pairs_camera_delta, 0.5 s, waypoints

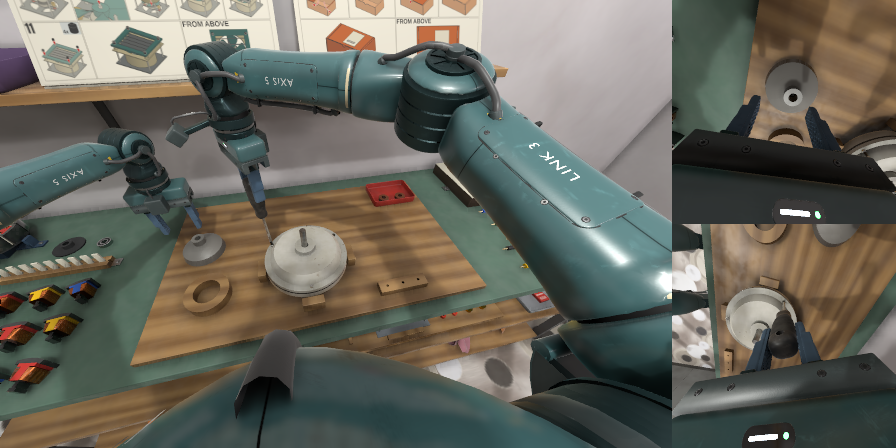R -167 -68 462, 0 71 70, -64 -54 55, 31. L -388 5 563, 0 71 71, 95 -21 22, 64. Base. Camera 518, 0 -71 -70

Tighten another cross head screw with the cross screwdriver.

R: position x=+0 y=-7 z=-7 rotation rx=+0.0 ry=-16.8 rz=-16.4 grip=-10 | L: position x=+0 y=+0 z=+0
